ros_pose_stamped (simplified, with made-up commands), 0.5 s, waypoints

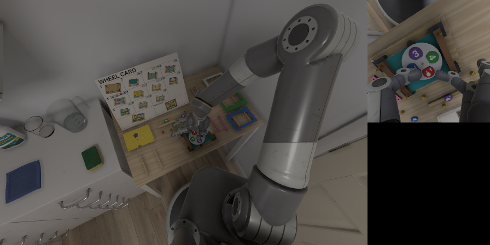R 374 255 29, -5 6 -100, -27 96 7, 28, tips 0 -27 157, 30 113 166, 0 24 161, -30 112 166. Base. Head 20 62. Camera 0 179 860, 44 16 -88, 35 -94 0
pose: {position: {x: 0.3739, y: 0.2555, z: 0.0293}, orientation: {x: 0.135, y: -0.990, z: -0.035, w: 0.020}}
gripper: {position: 0.0280}
thumb: {thumb_x: 0.0000, thumb_y: -0.0270, thumb_z: 0.1575}
index: {index_x: 0.0303, index_y: 0.1129, index_z: 0.1657}
middle: {middle_x: 0.0000, middle_y: 0.0243, middle_z: 0.1606}
ring: {ring_x: -0.0303, ring_y: 0.1122, ring_z: 0.1664}
base: {forward: 0.0000, left: 0.0000, turn_left: 0.000}
head: {pan: 0.354, tilt: 1.085}

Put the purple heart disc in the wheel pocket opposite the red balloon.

pose: {position: {x: 0.3835, y: 0.2672, z: 0.0482}, orientation: {x: 0.159, y: -0.987, z: -0.028, w: 0.016}}
gripper: {position: 0.0272}
thumb: {thumb_x: 0.0000, thumb_y: -0.0261, thumb_z: 0.1575}
index: {index_x: 0.0303, index_y: 0.1227, index_z: 0.1590}
middle: {middle_x: 0.0000, middle_y: 0.0248, middle_z: 0.1606}
ring: {ring_x: -0.0303, ring_y: 0.1234, ring_z: 0.1581}
base: {forward: -0.0001, left: 0.0000, turn_left: 0.000}
